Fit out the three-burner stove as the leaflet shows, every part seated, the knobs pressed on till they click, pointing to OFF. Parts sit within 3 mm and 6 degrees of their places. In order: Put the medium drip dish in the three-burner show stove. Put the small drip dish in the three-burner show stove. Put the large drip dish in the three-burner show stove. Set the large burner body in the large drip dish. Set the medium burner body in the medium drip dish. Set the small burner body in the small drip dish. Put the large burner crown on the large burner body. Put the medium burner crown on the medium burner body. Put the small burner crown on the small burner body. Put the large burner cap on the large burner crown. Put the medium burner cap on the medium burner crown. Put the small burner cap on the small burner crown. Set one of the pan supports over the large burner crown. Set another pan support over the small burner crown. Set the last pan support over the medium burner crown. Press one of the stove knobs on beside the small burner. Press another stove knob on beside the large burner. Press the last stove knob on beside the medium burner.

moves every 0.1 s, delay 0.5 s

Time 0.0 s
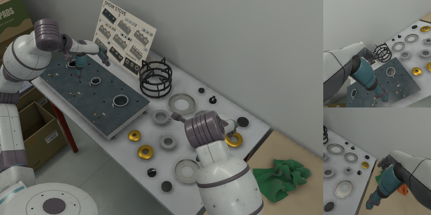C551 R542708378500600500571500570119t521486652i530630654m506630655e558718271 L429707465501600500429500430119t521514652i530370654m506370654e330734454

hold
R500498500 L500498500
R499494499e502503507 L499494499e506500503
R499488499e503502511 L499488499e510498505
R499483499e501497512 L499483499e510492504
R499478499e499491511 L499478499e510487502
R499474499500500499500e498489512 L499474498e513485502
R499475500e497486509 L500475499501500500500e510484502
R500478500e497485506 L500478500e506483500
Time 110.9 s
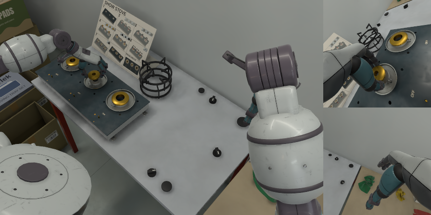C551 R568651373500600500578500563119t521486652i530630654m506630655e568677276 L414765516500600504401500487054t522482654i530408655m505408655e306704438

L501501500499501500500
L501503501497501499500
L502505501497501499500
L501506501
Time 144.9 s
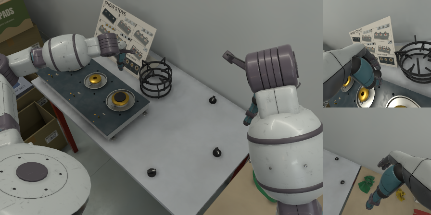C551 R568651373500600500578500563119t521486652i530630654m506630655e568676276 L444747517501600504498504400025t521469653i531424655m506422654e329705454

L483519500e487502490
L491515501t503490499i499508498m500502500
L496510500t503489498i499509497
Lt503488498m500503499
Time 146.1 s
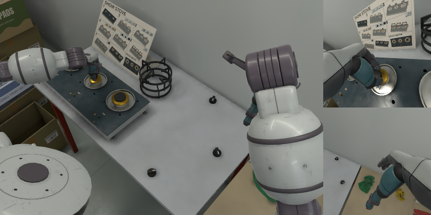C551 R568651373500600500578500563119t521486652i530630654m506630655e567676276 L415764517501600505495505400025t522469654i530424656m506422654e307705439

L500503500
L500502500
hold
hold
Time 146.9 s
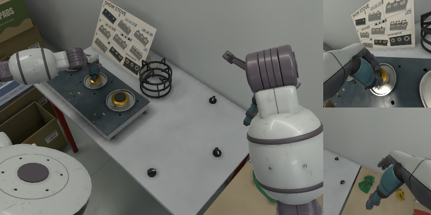C551 R568651373500600500578500563119t521486652i530630654m506630655e567676276 L415766518502600504494504400025t522469654i530424656m506422654e307705439

L500494500t500501500m500499500
L500486500i500499500m500499500
L500481500t500502500i500496500m500496500
L500482500t500504499i500491499m500493500
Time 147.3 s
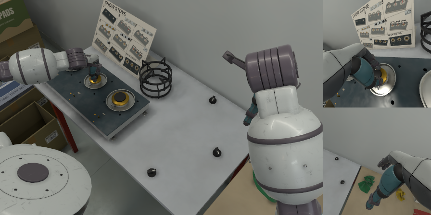C551 R568651373500600500578500563119t521486652i530630654m506630655e567676276 L415766517502600504494504400027t522470654i530423656m506422655e307705439

L500488500t500506499i500488499m500491500
Lt500504499i500491499m500493500
Lt500501500i500496500
Lt500498500
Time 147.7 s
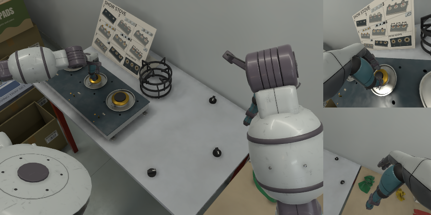C551 R568651373500600500578500563119t521486652i530630654m506630655e567676276 L415762517502600504494504400030t521471654i530421656m506420654e307704439

hold
Lt500503501i499494501m500505498
Lt500515502i497481502m501521484
Lt500529501i494469500m502532463
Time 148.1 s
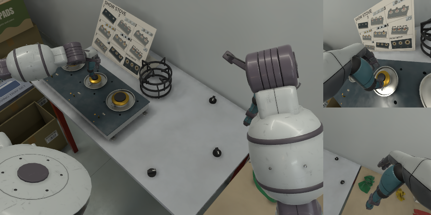C551 R568651373500600500578500563119t521486652i530630654m506630655e567676276 L415759517502600504494504400045t521476653i530410655m506410654e307704439

Lt500532498i493470497m502528452
Lt500523497i494481496m502513463
Lt500512497i497491497m501503477
hold
Lm500500494
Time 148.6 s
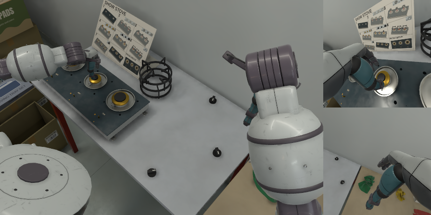C551 R568651373500600500578500563119t521486652i530630654m506630655e567676276 L415759517502600503494504400058t521490655i527390657m507433636e307704439

hold
Lm500500499
hold
hold
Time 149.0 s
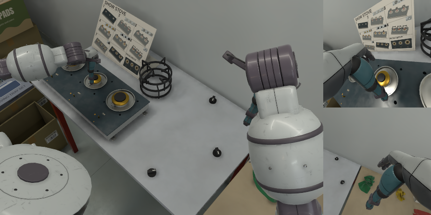C551 R568651373500600500578500563119t521486652i530630654m506630655e567676276 L415759517502600504494504400084t521513652i521371653m508446595e307704439

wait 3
L502493500t500491502i500509502
L507486500500501500500t500488502i500513502
L521477498501505500500t500486501i500514501
L535473497502508501500t500488500i500511500
L548474495503511501500t500489500i500510500
L556479495503512500500t500494500i500506500
L560484494503513499500t500494500i500506500
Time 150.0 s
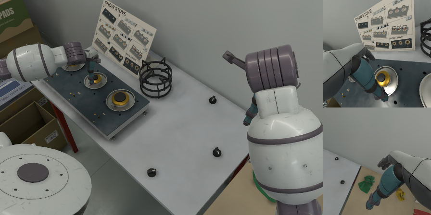C551 R568651373500600500578500563119t521486652i530630654m506630655e567676276 L415757517502600503494504400078t521509653i521376654m508446593e308704440

L560488494503514499500t500498500i500503500e536499523
L560492494503514499500t500494500i500506500m500500498e539497522
L561494494503514499500t500499500i500501500m500499500
L561499494503514499500t500498500i500503500m500499500
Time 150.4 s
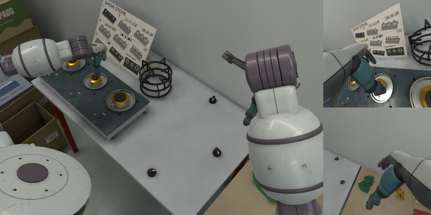C551 R568651373500600500578500563119t521486652i530630654m506630655e567676276 L431747516502600506482507402054t521493653i521391654m508446593e318705447

L559503494503513498500t500501500i500499500m500500501
L550509495503511498500
L538512497502509498500
L523514498501506498500
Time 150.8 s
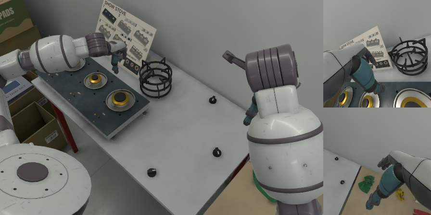C551 R568651373500600500578500563119t521486652i530630654m506630655e567676276 L456742514504599510463510408046t521488653i522397654m508446592e334705457

L512515499501503499500
L504510499
L501504500
L500500500500500499500
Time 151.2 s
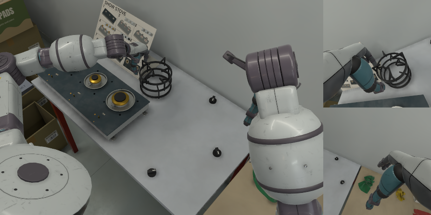C551 R568651373500600500578500563119t521486652i530630654m506630655e567676276 L479744512507599512448514416047t522488653i522397654m508445593e348707462

L500500500
L500502500t500498500i500502500
L499510500t500495500i500505500e497500499
L499519499t500495500i500505500e496500499
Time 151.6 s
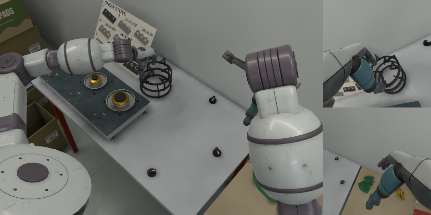C551 R568651373500600500578500563119t521486652i530630654m506630655e567676276 L484748511508599513445515418047t521488653i522397654m508445593e350708463

L500521499t500495500i500505500
L500518500t500496500i500505500
L500509501t500496500i500505500
Lt500496500i500505500
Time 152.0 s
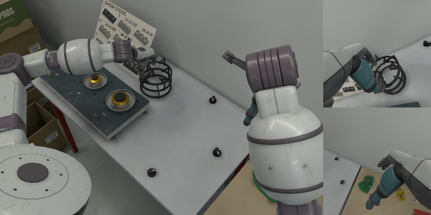C551 R568651373500600500578500563119t521486652i530630654m506630655e568676276 L484749511509599513445516418046t522488653i522398654m508445593e350708463

Lt499496500i500504500
Lt500496500i501504500
Lt500496500i500499500
Lt501500500i499500500
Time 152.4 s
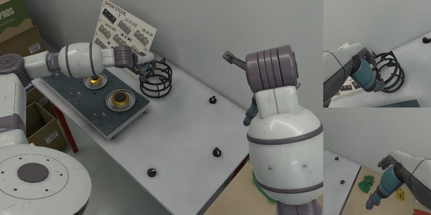C551 R568651373500600500578500563119t521486652i530630654m506630655e567676276 L484757511509599513445516418037t522482653i522404654m508445593e350709462

Lt501491499i501510499m500500498
Lt502480496i503521496m500501496
Lt502472493i504528493
Lm500500496
Lt502471493i504528493m500500496
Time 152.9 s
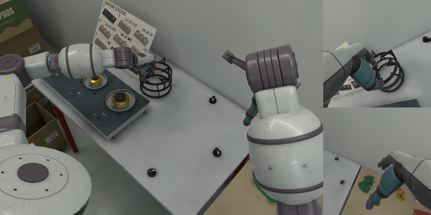C551 R568651373500600500578500563119t521486652i530630654m506630655e567676276 L483757511509599513445516418031t521478653i522407655m508446593e349709462

Lm500500496
L501498500m500500496
L500496500
L500491500m500500496
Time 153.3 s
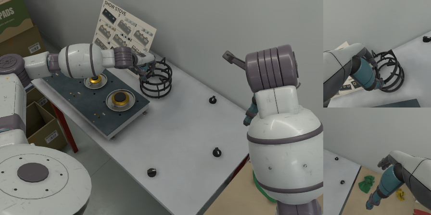C551 R568651373500600500578500563119t521486652i530630654m506630655e567676276 L483757511509599513445515418027t521475653i522410654m509446588e349709462

L500486499
L500482499m500499497
L500481499501500499500
L500487500
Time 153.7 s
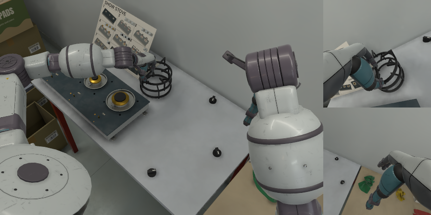C551 R568651373500600500578500563119t521486652i530630654m506630655e567676276 L484757511509599513445515418027t521475653i522410655m509446583e350709463

Lm500499499
hold
hold
L497491498501502500500
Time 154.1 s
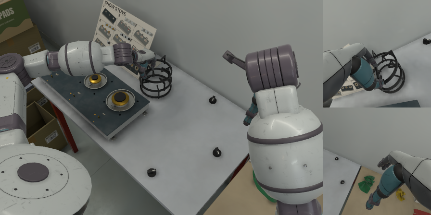C551 R568651373500600500578500563119t521486652i530630654m506630655e567676276 L484751511509599513445516418027t521475653i522410655m509445580e350708463

L492484495501505499500
L475481487501513499500
L458485478501521499500
L445492471501527499500
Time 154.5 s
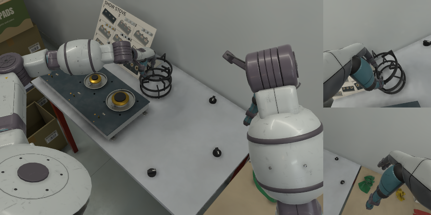C551 R568651373500600500578500563119t521486652i530630654m506630655e567676276 L484750511509599513445516418028t521475653i522410655m509444579e350708463

L441499469500530499500
L441506469500531499500
L444511470499530499500
L447517471499529499500e454497465
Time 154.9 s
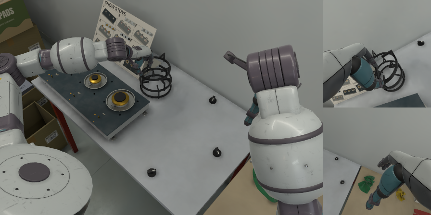C551 R569652373500600500578500563119t521486652i530630654m506630655e568676276 L475744506511599512432516429028t521475653i522410655m509444579e338706458

L450523474499527499500e462501468
L461527479499522499500e474502476
L473528486498515499500
L486526492498508500500
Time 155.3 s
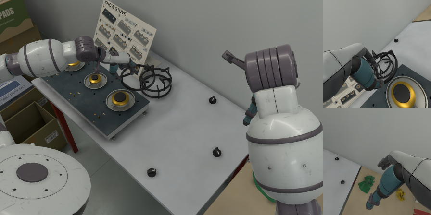C551 R568651373500600500578500563119t521486652i530630654m506630655e567676276 L451746493515598508409517463028t521475653i522410655m509444579e312704443

L493520496499504500500
L498512498t504472493
hold
hold
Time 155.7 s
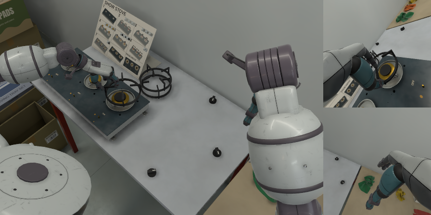C551 R568651373500600500578500563119t521486652i530630654m506630655e567676276 L435756485518598503402518493028t521475653i522410655m509444579e300704433

L500498499499500499500
hold
L500499500
hold
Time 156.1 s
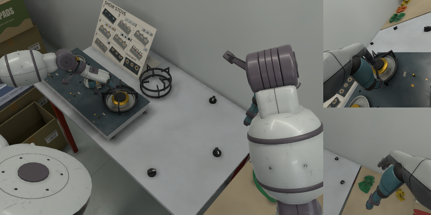C551 R568651373500600500578500563119t521486652i530630654m506630655e568676276 L434762484517598502402517496028t522475653i522410655m509444579e300704432

L500501500
L500502500499501499500
L500504500
L500504500500501499500
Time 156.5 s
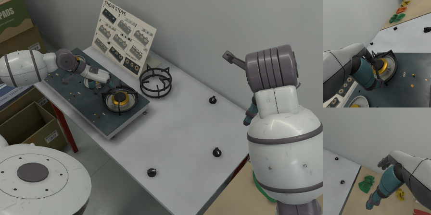C551 R568651373500600500578500563119t521486652i530630654m506630655e567676276 L434762484518598501402518496028t522475653i522410655m509444579e300704432

L500504500
L500503500
hold
hold
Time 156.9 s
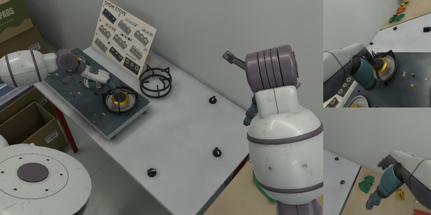C551 R568651373500600500578500563119t521486652i530630654m506630655e567676276 L434763484518598500402518497028t522475653i522410655m509444579e300704432

hold
hold
hold
L500498499
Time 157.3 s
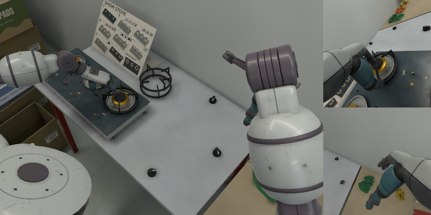C551 R568651373500600500578500563119t521486652i530630654m506630655e567676276 L434765484518598500402518497028t522475653i522410655m509444579e300705433

hold
hold
hold
L500500499500500500500t501484497i502516497
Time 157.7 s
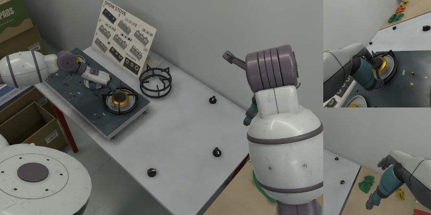C551 R568651373500600500578500563119t521486652i530630654m506630655e567676276 L434765484518598501402518497028t522475653i522410655m509444579e300705433

L500501499t500499500i500502500
Lt500501500i500499500
L500498500
L500492500t500500499
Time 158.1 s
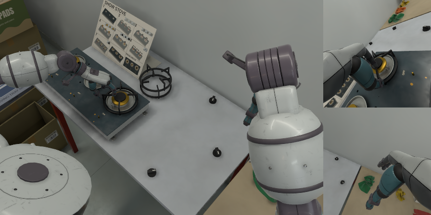C551 R568651373500600500578500563119t521486652i530630654m506630655e567676276 L434765484518598501402518497028t522475653i522410655m509444579e300704433

L501484501i500499500
L506476504500498500500t500504500i499496500
L515472510500495500500t500507501i500492500m500501506
L531476521500489501500t500509501i500490500m500500507
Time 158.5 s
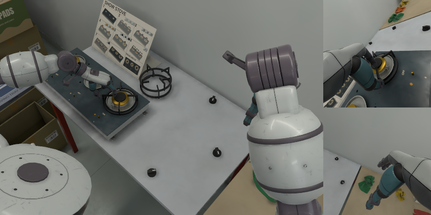C551 R568651373500600500578500563119t521486652i530630654m506630655e567676276 L434765483518598501402518497031t522478653i522408655m509444579e300704433

L546483532500484501500t500507500i500492500m500500507
L555491538500481501500m500500507
L557497539501480501500m500501506
L557503538502480500500m500501505
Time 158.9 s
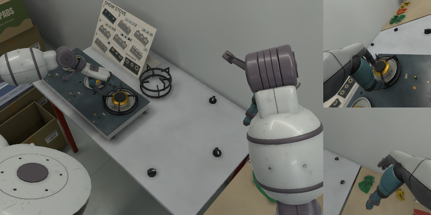C551 R568651373500600500578500563119t521486652i530630654m506630655e567676276 L436756485518598501402518494037t522481653i521404655m509445580e302704434

L555507536502480500500e552503531
L547513532502482500500
L538516526502486500500
L524520516502491500500
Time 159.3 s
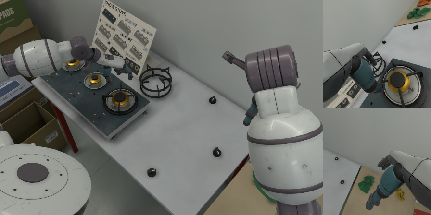C551 R568651373500600500578500563119t521486652i530630654m506630655e568676276 L457752500515599504406516470047t522488653i521396655m509445590e319706448

L513518509502495500500
L504512504
hold
hold
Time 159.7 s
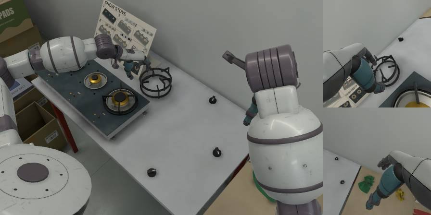C551 R568651373500600500578500563119t521486652i530630654m506630655e567676276 L476756513513599507416515448047t522488653i521396655m509446592e338707458

hold
hold
hold
hold
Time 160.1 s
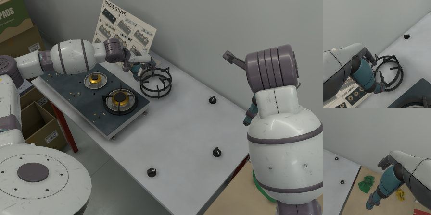C551 R568651373500600500578500563119t521486652i530630654m506630655e567676276 L479761515513599509418516445047t522488653i521396655m509446592e342709460

L500501500
hold
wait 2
L500509500t499496500i500503500
L500518501t499494500i500504500
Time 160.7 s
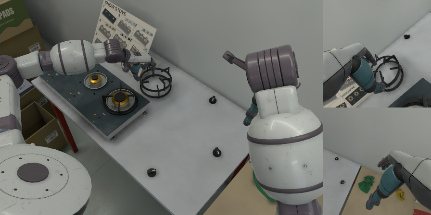C551 R568651373500600500578500563119t521486652i530630654m506630655e568676276 L479761515513599509418516445047t522488653i521396655m509446592e342709460

L500522501i500504500
L500518500499500499500t500495500i500505500
L500510499t500496500i500505500
Lt500496500i500505500
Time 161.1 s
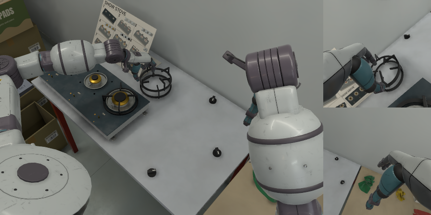C551 R568651373500600500578500563119t521486652i530630654m506630655e567676276 L479762515513599510418516445046t522487653i521397655m509446592e342709460

Lt500497500i500505500
Lt500497500i500506500
Lt501497500i501506500
Lt500496500i500502500
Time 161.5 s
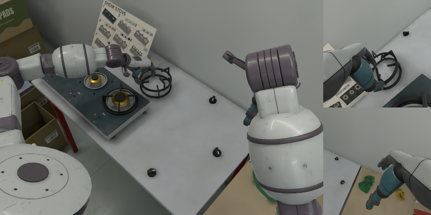C551 R568651373500600500578500563119t521486652i530630654m506630655e568676276 L479769515514599509418516445036t521481653i521403655m509446592e342711460

Lt501495500i501506499
Lt501485498i502517497m500500497
Lt502475494i504527493m500501496
Lt502473493i504528492m500500496
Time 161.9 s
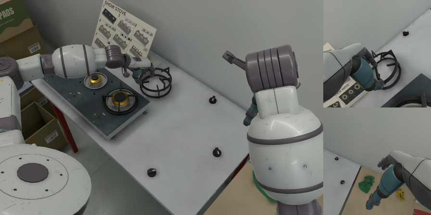C551 R568651373500600500578500563119t521486652i530630654m506630655e567676276 L479769515514599509418516445030t521478653i522408655m509446592e342711460

Lt502471493i505530492m500500496
Lm500500496
L500498500m500500496
L500495500i504529492m500500496
L500491500
L500487500m500500496
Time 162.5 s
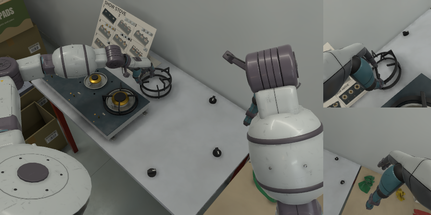C551 R568651373500600500578500563119t521486652i530630654m506630655e568676276 L479769515513599508418516445027t521476653i522411655m509446588e342711460

L500483500
L500481500
L500486500t503471493m500498498
L500493500501500499500
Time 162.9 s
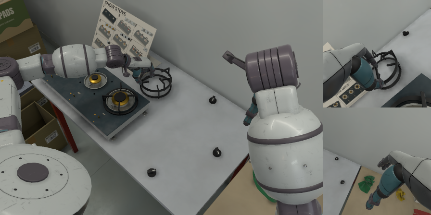C551 R568651373500600500578500563119t521486652i530630654m506630655e567676276 L479769515513599508418516445027t521476653i523411655m509446583e342711460

hold
hold
L499490499
L495481499501501499500
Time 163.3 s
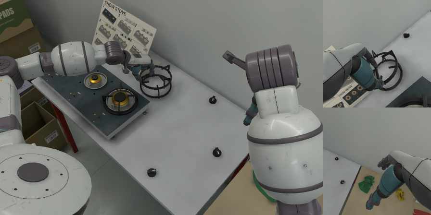C551 R568651373500600500578500563119t521486652i530630654m506630655e567676276 L479762515513599508418516445027t521476653i522411655m509446580e342710460

L480469500501504499500
L463465501500507500500
L447467502500510499500
L438475502500511499500
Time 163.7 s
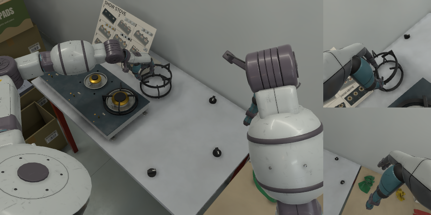C551 R568651373500600500578500563119t521486652i530630654m506630655e567676276 L479762516513599509418516445028t521476653i522411655m509444578e342709460

L433484502499512499500
L433490501499513499500
L432495502499514499500
Re500499500 L432499502499513500500e465498473
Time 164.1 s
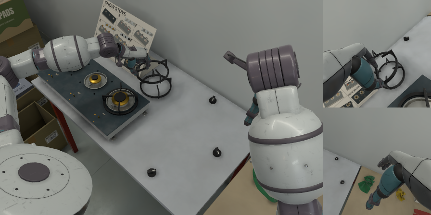C551 R569651373500600500578500563119t521486652i530630654m506630655e568676276 L470750516514599508414516451028t521476653i522411655m509444578e331707455

L432504502499513500500e469500475
L433510502499513499500e473502477
L435517502499513499500
L442524502499511500500
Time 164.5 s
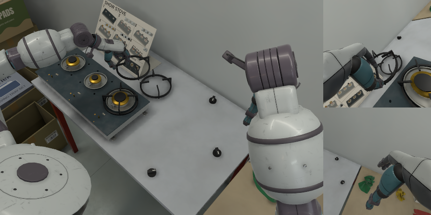C551 R568651373500600500578500563119t521486652i530630654m506630655e567676276 L443745516516599506407517466028t521476653i522411655m509444578e313704444

L456527501499508500500
L471528501499506500500
L485524500
L493519500t504471493i504528492
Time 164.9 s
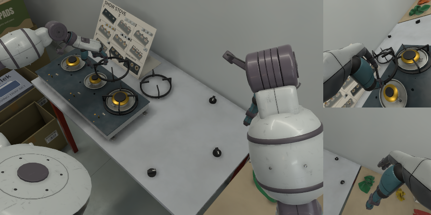C551 R568651373500600500578500563119t521486652i530630654m506630655e567676276 L416747517517598503403517484028t521476653i522411655m509444578e301705433

L497510500
hold
hold
hold
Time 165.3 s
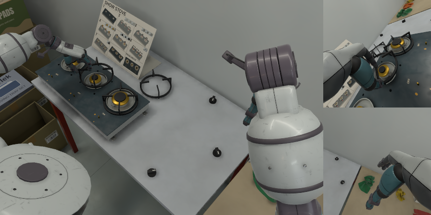C551 R568651373500600500578500563119t521486652i530630654m506630655e567676276 L399758517517598501402517495028t521476653i522411655m509444578e297705430

hold
hold
L501498499
hold
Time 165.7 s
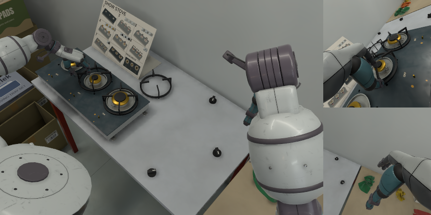C551 R568651373500600500578500563119t521486652i530630654m506630655e567676276 L398762517517599500402517495028t522476653i522411655m509444578e297705430

hold
hold
L500501499500502499500
L500503499501503499500
